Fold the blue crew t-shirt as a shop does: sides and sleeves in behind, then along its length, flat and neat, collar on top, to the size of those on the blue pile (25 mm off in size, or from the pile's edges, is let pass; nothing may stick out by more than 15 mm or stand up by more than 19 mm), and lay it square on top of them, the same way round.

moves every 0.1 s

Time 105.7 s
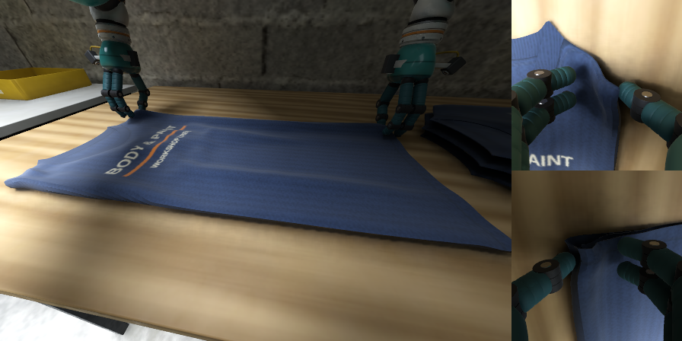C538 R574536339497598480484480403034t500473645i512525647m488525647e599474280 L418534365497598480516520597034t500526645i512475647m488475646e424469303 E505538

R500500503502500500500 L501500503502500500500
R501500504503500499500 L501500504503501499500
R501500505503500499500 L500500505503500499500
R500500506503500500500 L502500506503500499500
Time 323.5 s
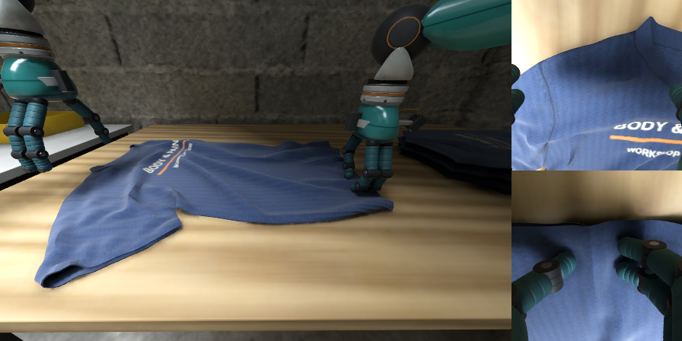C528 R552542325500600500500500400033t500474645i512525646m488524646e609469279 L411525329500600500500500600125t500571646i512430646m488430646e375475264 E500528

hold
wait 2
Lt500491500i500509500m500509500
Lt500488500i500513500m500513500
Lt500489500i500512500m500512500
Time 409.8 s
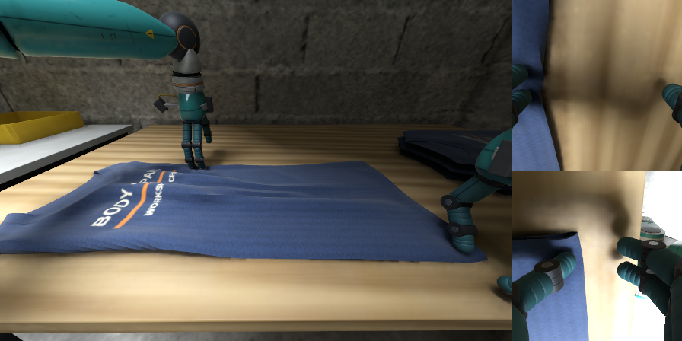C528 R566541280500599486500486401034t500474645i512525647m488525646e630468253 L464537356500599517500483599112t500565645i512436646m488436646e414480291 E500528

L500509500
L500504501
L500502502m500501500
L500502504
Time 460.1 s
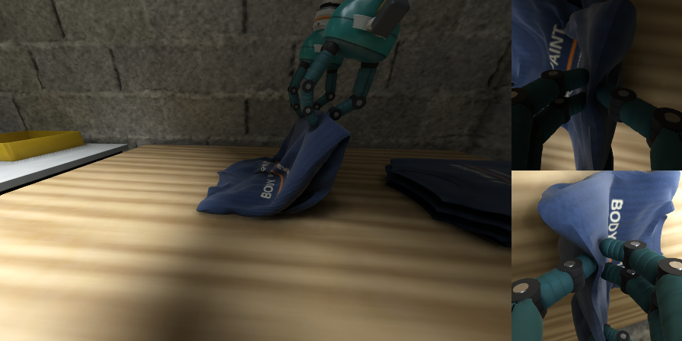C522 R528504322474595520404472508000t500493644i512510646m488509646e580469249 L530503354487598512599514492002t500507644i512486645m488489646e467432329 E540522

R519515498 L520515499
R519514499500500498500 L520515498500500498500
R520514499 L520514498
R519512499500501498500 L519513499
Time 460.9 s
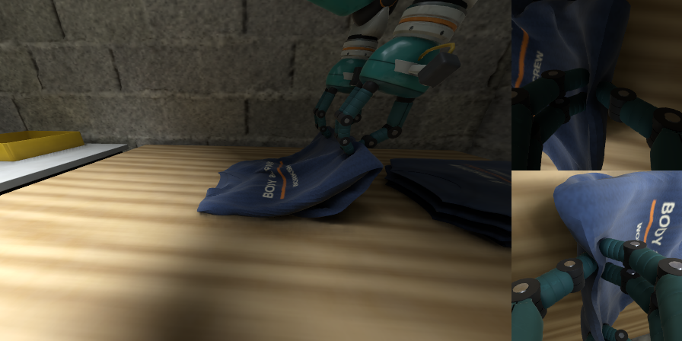C522 R544515321478596519403477508000t500493644i512510646m488509646e588473243 L547514352490599511599511492002t500507644i512486645m488489646e483441326 E540522

R508505500500500499500 L509505500501500499500
R505503500 L505503500
R503501499 L502501500
hold
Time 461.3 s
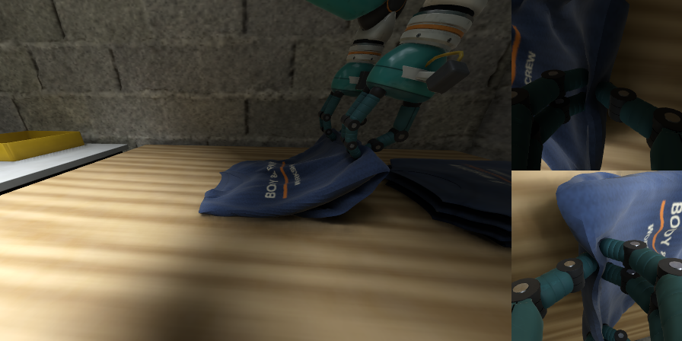C522 R547517321479596519403477508000t500493644i512510646m488509646e588474243 L549515353490599512599510492002t500507644i512486645m488489646e485443325 E540522

hold
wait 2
B501499500
B503495500
B507489500
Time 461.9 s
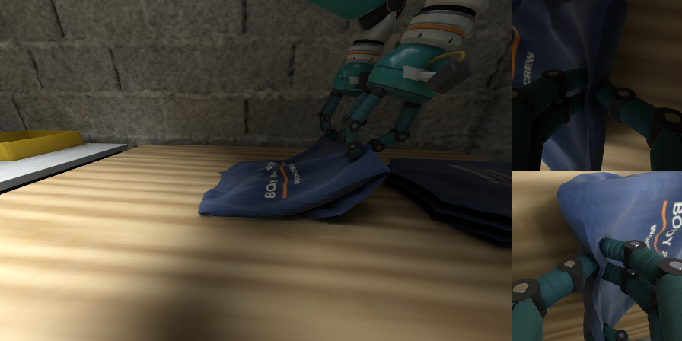C522 R547517321479596519403478508000t500493644i512510646m488509646e589474242 L549515352491599512599510492002t500507644i512486645m488489646e485443325 E540522

B511484500
R502500500 B515479500
B518475500
B521471500
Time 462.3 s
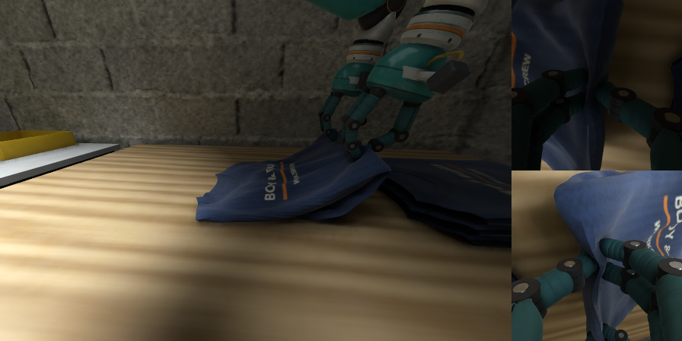C522 R547517321479596519403477508000t500493644i512510646m488509646e589474243 L549515352491599512599510492002t500507644i512486645m488489646e485443325 E540522

B523468500
B524466500
B525464500
B525463500
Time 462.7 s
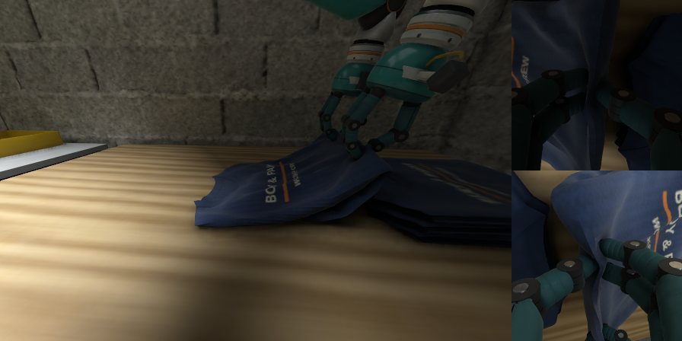C522 R547517321479596519403477508000t500493644i512510646m488509646e586474243 L549515352491599512599510492002t500507644i512486645m488489646e483443326 E540522

B525464500
B525466500
B523468500
B521470500
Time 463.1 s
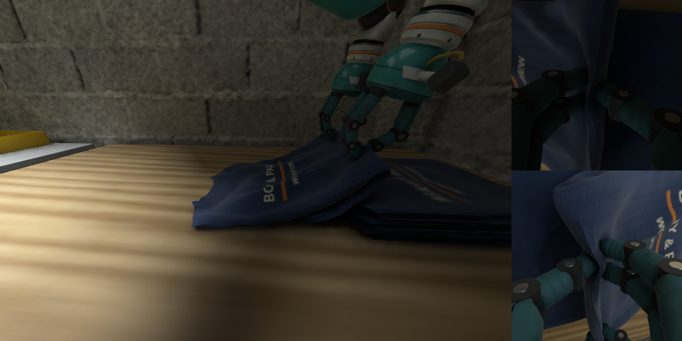C522 R547517321479596519403477508000t500493644i512510646m488509646e586474243 L549515352490599512599511492002t500507644i512486645m488489646e483442325 E540522

B519473500
B516477500
B512482500
B509488500
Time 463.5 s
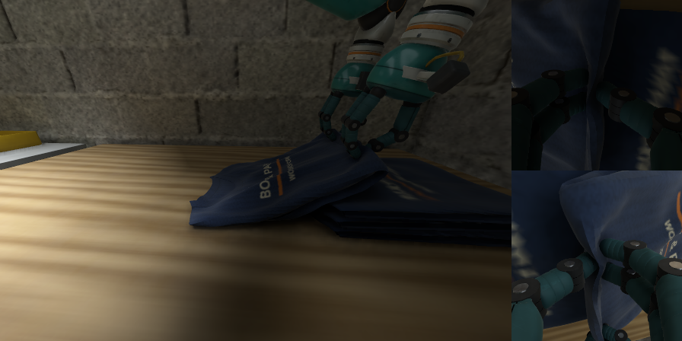C522 R547517321479596519403477508000t500493644i512510646m488509646e587474243 L549515352490599512599511492002t500507644i512487645m488489646e484443326 E540522

B505493500
hold
hold
hold
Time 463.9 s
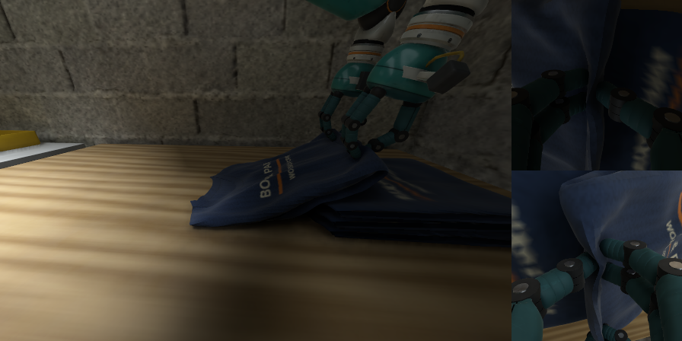C522 R547517321479596519403477508000t500493644i512510646m488509646e589474243 L549515352491599512599510492002t500507644i512487645m488489646e485443325 E540522

hold
hold
hold
hold
B501499500
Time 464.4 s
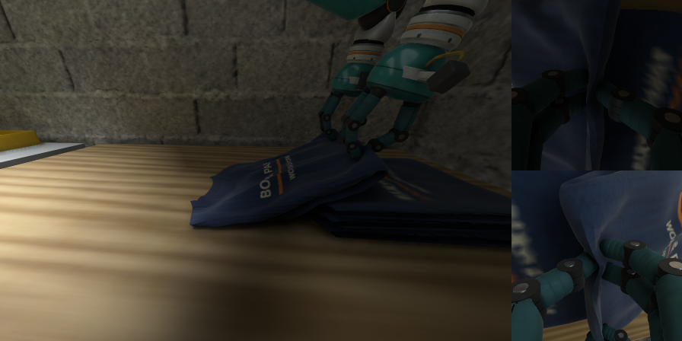C522 R547517321479596519403477508000t500493644i512510646m488509646e588474243 L549515352491599512599510492002t500507644i512487645m488489646e485443325 E540522

B503496500
B506491500
B511485500
B515479500
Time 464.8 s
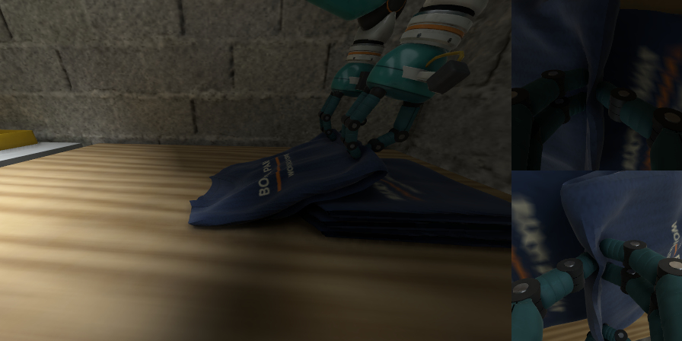C522 R547516321479596519403478508000t500493644i512510646m488509646e587474243 L549515352491599512599510492002t500507644i512487645m488489646e484443326 E540522

B519473500
B522469500
B524467500
B524466500
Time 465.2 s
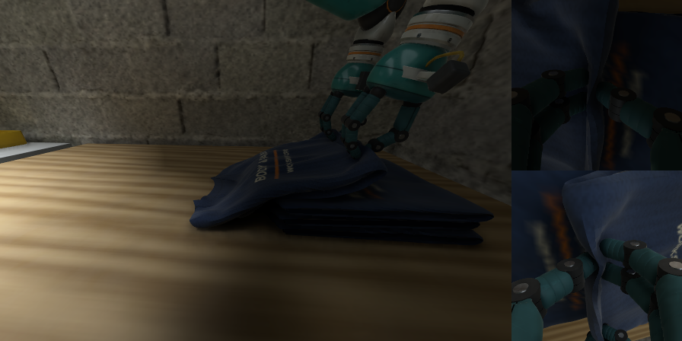C522 R547517321479596519403477508000t500493644i512510646m488509646e586474243 L549515352491599512599510492002t500507644i512487645m488489646e483443326 E540522

B524467500
B523468500
B521471500
B518475500
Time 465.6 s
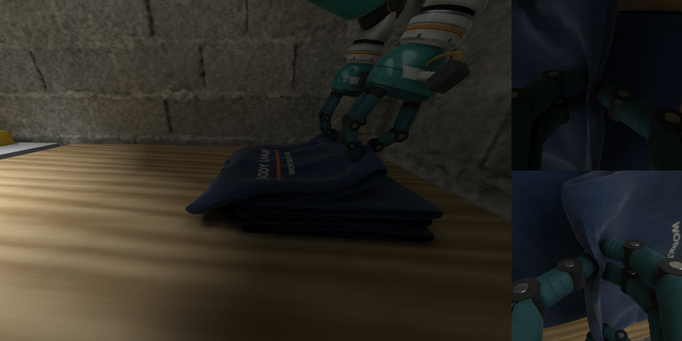C522 R547517321479596519403477508000t500493644i512510646m488509646e586474243 L549515352490599512599511492002t500507644i512487645m488489646e483443326 E540522

B514481500
B509487500
B504494500
hold
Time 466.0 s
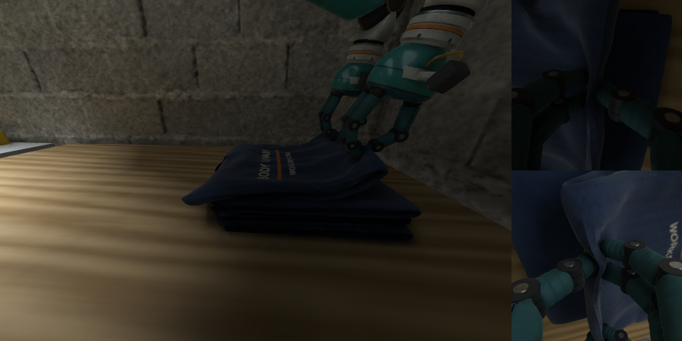C522 R547517321479596519403477508000t500493644i512510646m488509646e588474243 L549515352490599512599511492002t500507644i512487645m488489646e485443325 E540522

hold
hold
hold
hold
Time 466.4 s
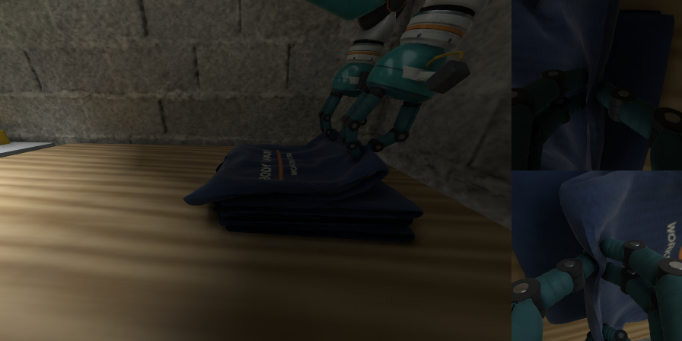C522 R547517321479596519403477508000t500493644i512510646m488509646e588474243 L549515352491599512599510492002t500507644i512487645m488489646e485443325 E540522

hold
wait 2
R501500500 L501500500
R503501500 L503500500
R505501499 L505501499
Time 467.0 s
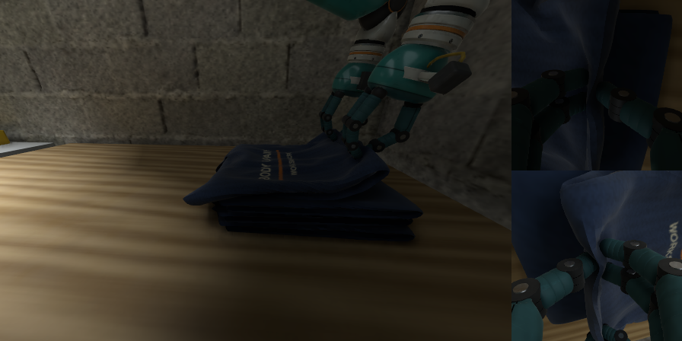C522 R548517321479596519403477508000t500493644i512510646m488509646e589474243 L550515352490599512599510492002t500507644i512487645m488489646e486443325 E540522

R506502499 L506502499
R508502499500500499500 L508503499
R510503499 L509503499
R510504498500500499500 L510504499
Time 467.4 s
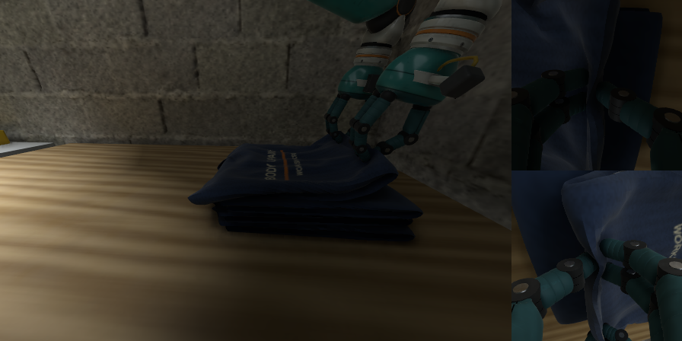C522 R551518320480596519403478508000t500493644i512510646m488509646e590475241 L553516352490599512599511492002t500507644i512487645m488489646e489445324 E540522

R510505498 L511505499
R511505499500500499500 L511505498
R511505499 L511505499
R510506499500500499500 L510506499
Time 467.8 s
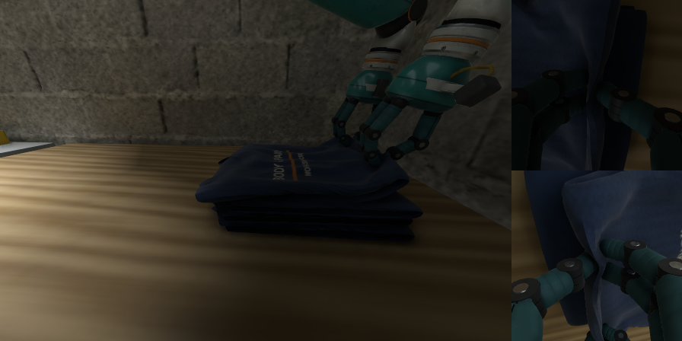C522 R556520320481596519402479508000t500493644i512510646m488509646e592476240 L558519351490599512599511492002t500507644i512487645m488489646e494448321 E540522

R510507499 L510507499
R509507499 L509507500
R508506499500500499500 L508507499
R507506499 L507506499
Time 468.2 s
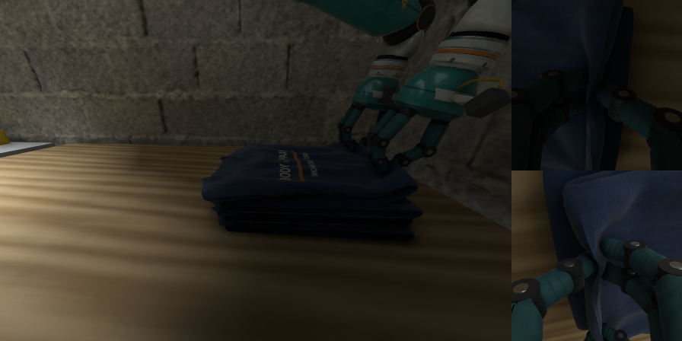C522 R559523319482597519402481508000t500493644i512510646m488509646e593477238 L562522351490599511599511492002t500507644i512487645m488489646e498452319 E540522

R506505500 L506505500
R504504500 L504504500
R503502500 L503502500
hold
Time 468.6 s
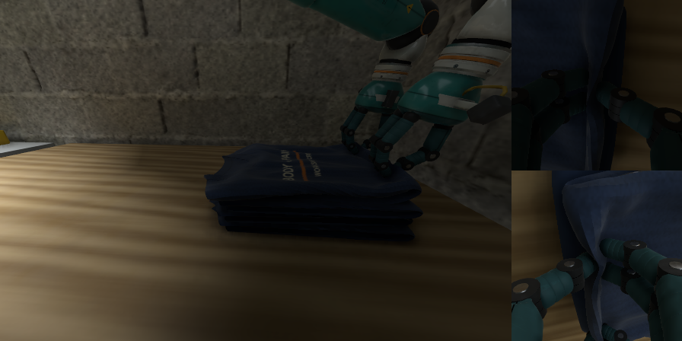C522 R561525319482597519402481508000t500493644i512510645m488509646e593478238 L564523351490599512599511492002t500507644i512487645m488489646e501454317 E540522

hold
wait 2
R501500499500500499500t500517491i500487494m500485493 L501500500t500484491i500512496m500514494
R503500499t500503497i500498498m500497497 L503500500t500497497i500503499m500503498
R504500500500500499500t500487501i500510501m500510500 L504500500500501499500t500513501i500492501m500491500
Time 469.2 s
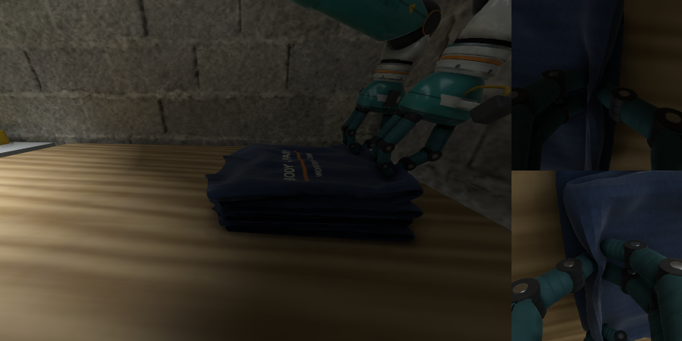C522 R562525319483597519402482508002t500492644i512511645m488510646e593478237 L564523351491599512599510492004t500508644i512487645m488488646e502454316 E540522

R504500500t500482501i500514501m500515500 L504500500t500519502i500488502m500487501
R503499500500500499500t500480502i500515502m500516501 L503499500500500499500t500520502i500487502m500486501
R503499500t500489501i500509501m500510501 L503500499t500511501i500493501m500491501
R503500500500500499500t500496500i500503500m500504500 L503499500t500504500m500497500
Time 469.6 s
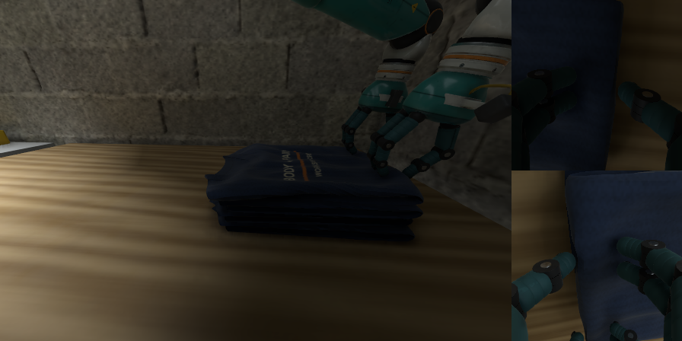C522 R564524319484597519402483508035t500473645i512525647m488525647e594477237 L566523351492599512599509492035t500527645i512475647m488475646e502454316 E540522

R503500499500500499500t500501500 L504500500t500499500
R503500499500500499500t500501500m500499500 L504500499500500499500
R503500500500500499500 L504500499
R503499500500500499500 L503499500500500499500
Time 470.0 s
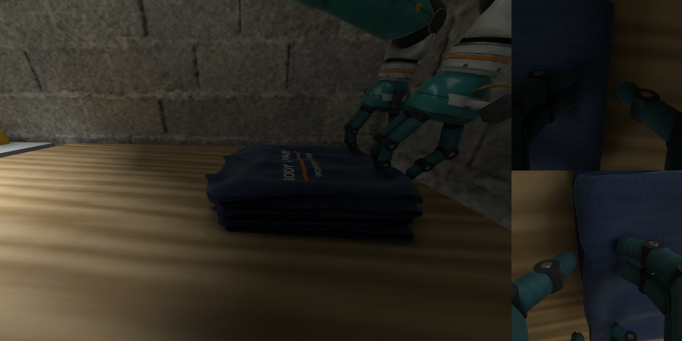C522 R565524319486597519402484508034t500474645i512525647m488525647e594477237 L567523351493599512599508492034t500526645i512475646m488475646e504455315 E540522

R503499500500500499500 L503500500
R503500500500500499500 L503500500500500499500
R503500500500500499500 L503500499
L502499500
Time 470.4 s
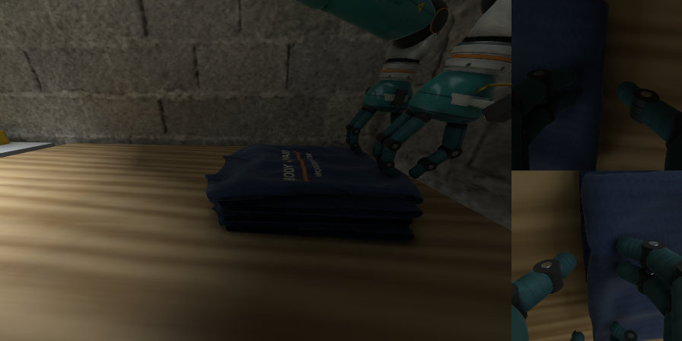C522 R566524319487597519401486508034t500474645i512525647m488525647e594476237 L569523351494599511599507492034t500526645i512475646m488475646e505456314 E540522

hold
hold
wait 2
R500491500t500496500i500505500m500505500 L500492500t500505500i500496500m500496500
R500483500t500487500i500513500m500513500 L500483500t500513500i500487500m500487500
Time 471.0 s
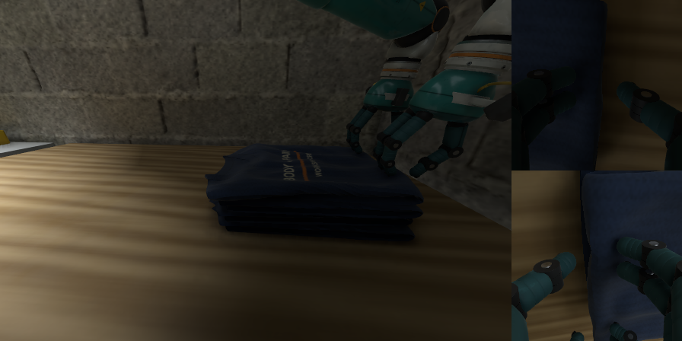C522 R566523319487597519401486508035t500473645i512525647m488525647e594476237 L569522351494599511599507492035t500526645i512474646m488475646e505455314 E540522

R500479500t500479500i500521500m500521500 L500478500t500521500i500479500m500479500
R499479499t500474500i500526500m500526500 L498479501499500500500t500526500i500474500m500474500
R497475497498500500500t500478500i500523500m500524500 L496475505499500499500t500523500i500477500m500477500
R493473495496500500500t500485500 L493471509498499498500
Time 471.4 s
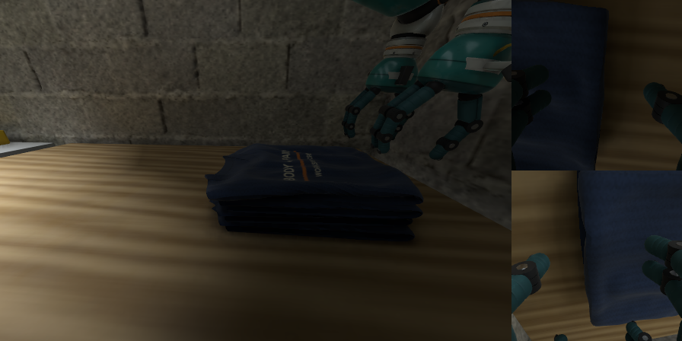C522 R566513318487598518401486508086t500448646i512551647m488551647e594471238 L568512351494599511599507491086t500553646i512449647m488449647e504450314 E540522

R489474494495500500500 L490471511497500498500m500492500
R488476493496499500500 L488476512497500498500
R487479493496499500500 L487479512498500498500
R485482493496499500500i500501500e494485506 L486482511498500498500
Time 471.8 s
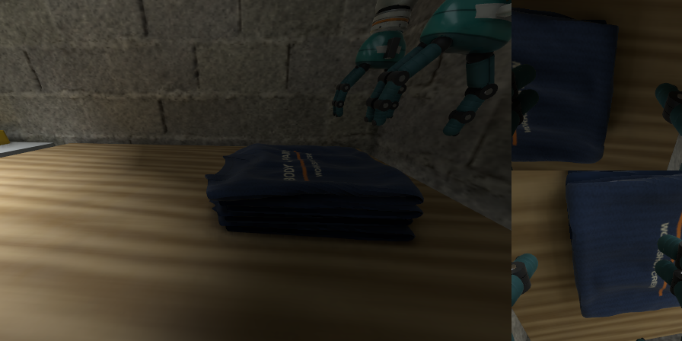C522 R561504316487598512401486508100t500441646i512558647m488558647e592465240 L564502356497600507600503492100t500559646i512442647m488442647e499445317 E540522

R483484494496500500500 L485485511498500497500
R483486493497500500500 L484486511497500497500
R483487493497499501500 L484487511497500497500
R483489494497499500500 L484490510498500498500
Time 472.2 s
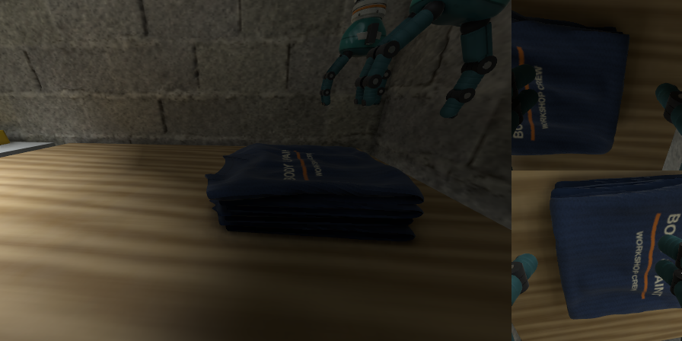C522 R553496312487599507401486508101t500440646i512558647m488559647e589460243 L557494361502600503600498491100t500559646i512442647m488441647e492441321 E540522

R483491495497500500500 L484492509498500498500
R483493495497500500500 L484493509498500498500
R485494495 L486494508499500498500
R487496495498500500500 L488496506499500499500
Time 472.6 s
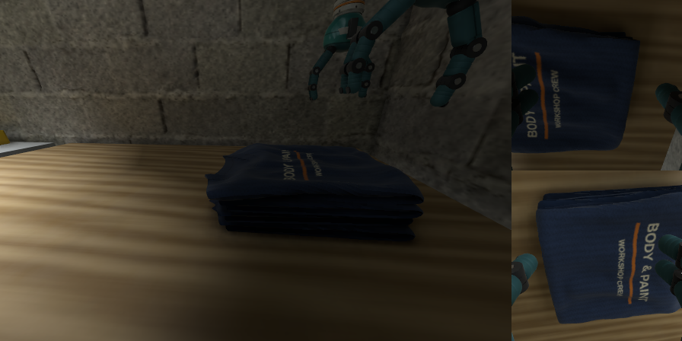C522 R547493310487599503401487509101t500440646i512558647m488559647e586458245 L551491364505600501600495491100t500559646i512442647m488441647e484439325 E540522

R489497496e496495502 L490497505499500499500
R491498498499499501500e497492501 L492499504499500499500
R494498499e499492500 L494499504
R497499499e500494500 L497500502
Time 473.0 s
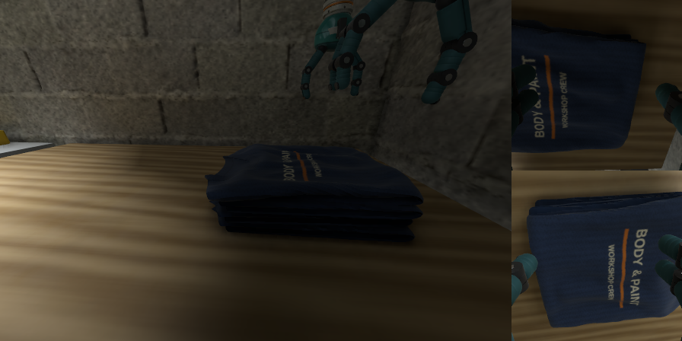C522 R542492309486599502401486508101t500440646i512558647m488559647e585455246 L546490367507600500599493491100t500559646i512442647m488441647e481439326 E540522

R499500499e500497500
L500499500
hold
hold
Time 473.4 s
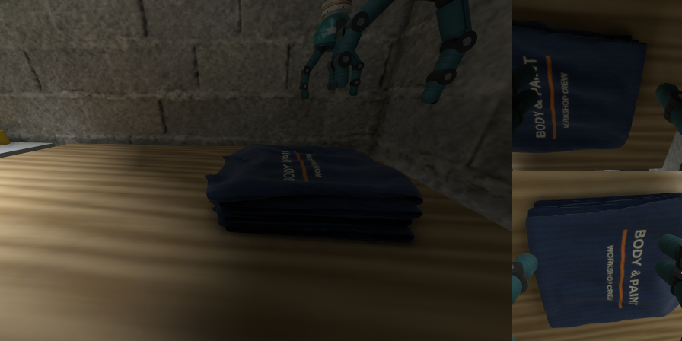C522 R541492309486599502401486508101t500440646i512558647m488559647e585455245 L546490367507600500599493491100t500559646i512442647m488441647e480439327 E540522

R498500500t500496500i500505500m500504500 L498499500t500504500i500496500m500497500
R495499500t500487500i500512500m500512500 L495499500t500512500i500488500m500488500
R491499501 L491499501t500514500i500485500m500486500
R488498501i500510500m500510500 L488499502i500488500m500488500
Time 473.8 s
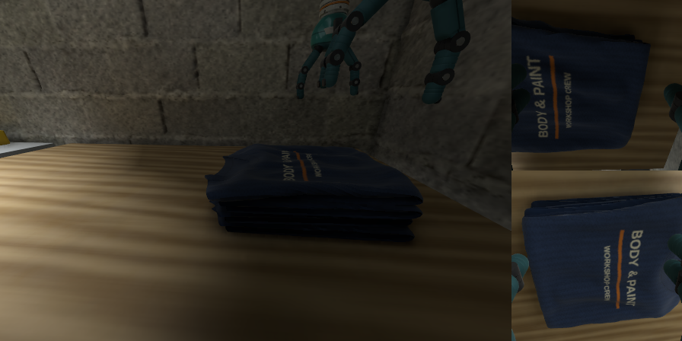C522 R539491309486599502401486508121t500430646i512568647m488568647e584455246 L544490367507600500599493491121t500570646i512432647m488431647e478438327 E540522

R485498501500501501500t500495500i500506500m500506500 L485498501t500505500
R483498501t500497500m500503500 L482497501t500502500
R482498501500500501500 L481497502
R481497502 L481498502499500500500
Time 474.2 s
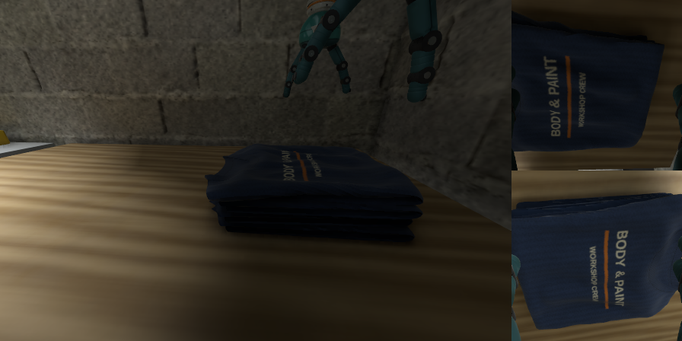C522 R532490309485599502402485509126t500425646i512574647m488574647e580454249 L537489368507600500599493491126t500575646i512426647m488425647e469436330 E540522

R481498502500500501500 L481498502
R482498501500500501500 L482498501
R485498501500500501500 L484498501e483495501
R487498501500500501500 L487499501e487495500
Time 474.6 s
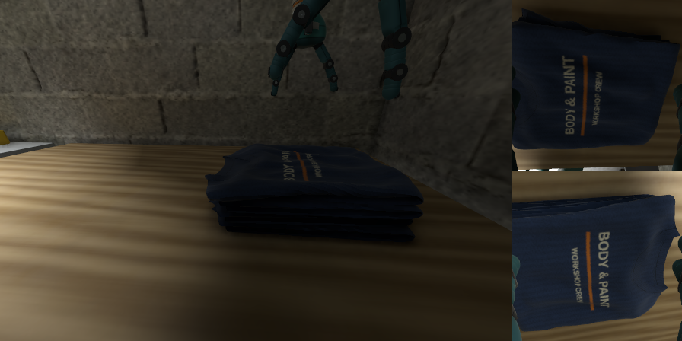C522 R525489310484599502402484508126t500425646i512574647m488574647e576453251 L529488368507600500599493491126t500575646i512426647m488426647e461434331 E540522

R490499501 L491499501
R494498501 L494498501
hold
hold
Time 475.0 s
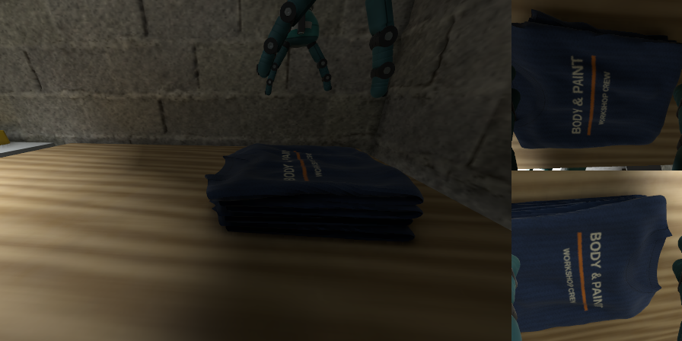C522 R522489311483599501402483508126t500425646i512574647m488574647e574453252 L526488369507600499599493491126t500575646i512426647m488426647e459434331 E540522

R500500500
hold
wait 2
L497501501
L494502504
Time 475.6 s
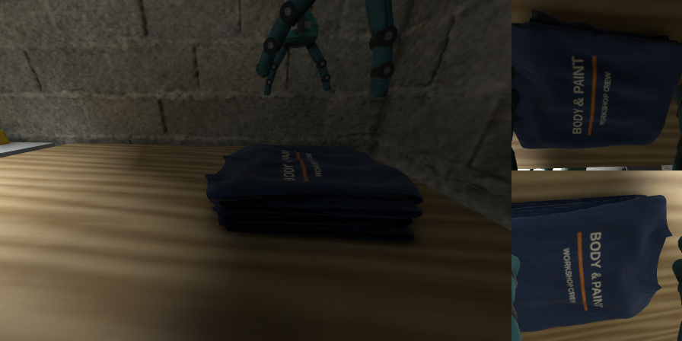C522 R522489311483599502402483508126t500425646i512574647m488574647e574453252 L525488369507600499599493491126t500575646i512426647m488426647e458434331 E540522

L489504507
L485505510500500501500
L481506512
L480507514500500501500
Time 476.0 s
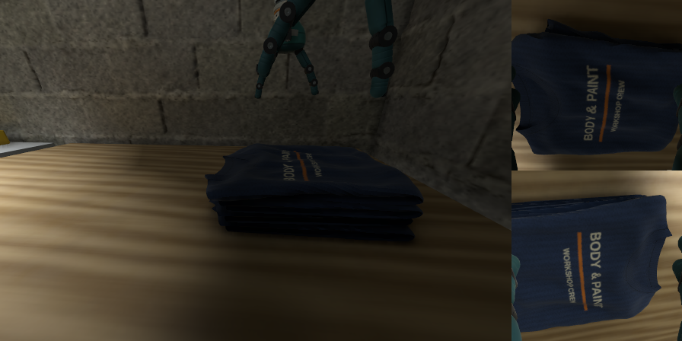C522 R522489311483599502402483508126t500425646i512574647m488574647e574453252 L520490373506600499599494491126t500575646i512426647m488426647e455435332 E540522

L479507514
L479507513500500502500
L481506512
L484506511
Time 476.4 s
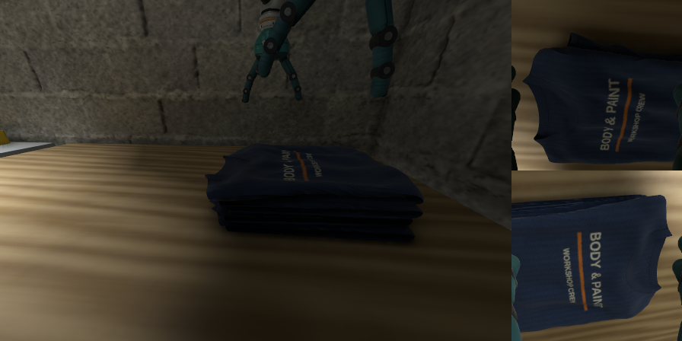C522 R522489311483599502402483508126t500425646i512574647m488574647e574453252 L511493378504600499600496491126t500575646i512426647m488426647e451437333 E540522

L488504508
L492502505
L496501503501500501500
hold
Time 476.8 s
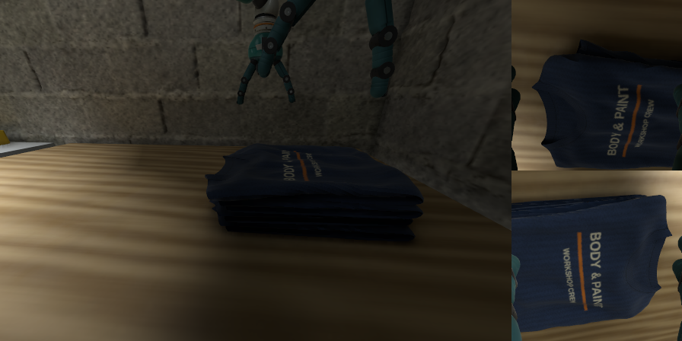C522 R522489311483599502402483508126t500425646i512574647m488574647e574453252 L507494381503600500600497491126t500575646i512426647m488426647e449438333 E540522

hold
Lt500507496i500499498m500498498
Lt500516490i500505501m500504501
Lt500518489i500518506m500518506
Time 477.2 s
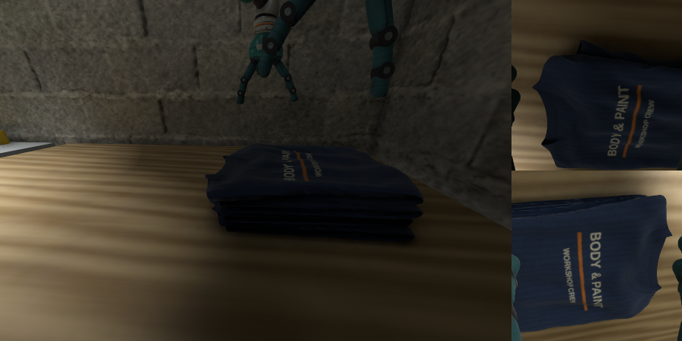C522 R522489311483599502402483508126t500425646i512574647m488574647e574453252 L507494381503600500600497491126t500581642i512427646m488426646e449438333 E540522

Li500518505m500518505
Li500518504m500518504
Li500519503m500519503
Li500519502m500519502
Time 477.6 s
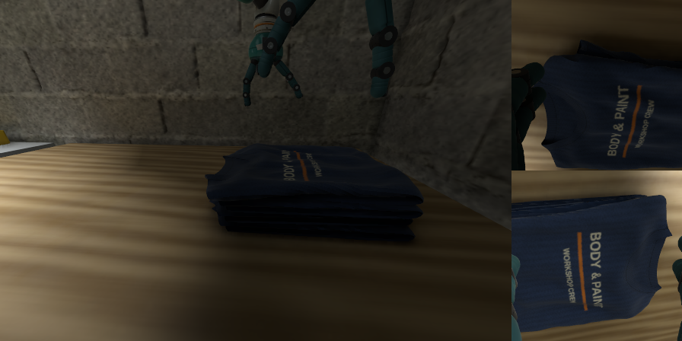C522 R522489311483599502402483508126t500425646i512574647m488574647e574453252 L507494381503600500600497491126t500594634i512448652m488447652e449438333 E540522

Li500519501m500519501
Li500519500m500519500
Li500518499m500518499
Lt500501499i500518497m500518497
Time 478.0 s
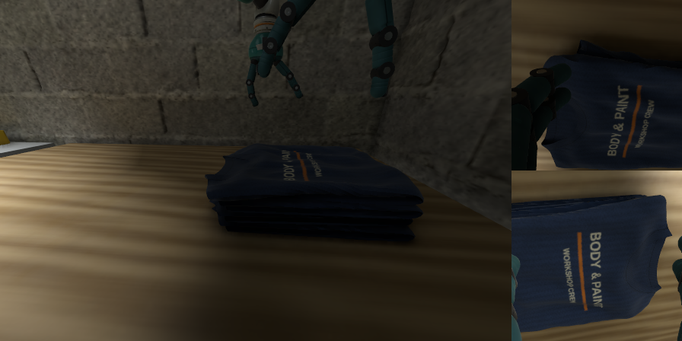C522 R522489311483599502402483508126t500425646i512574647m488574647e574453252 L507494381503600500600497491104t500594634i512473653m488472653e449438333 E540522

Li500518496m500518496
Lt500501500i500515496m500516496
Lt500500501i500512496m500513496
L500500500500501500500t500501500i500508496m500509496
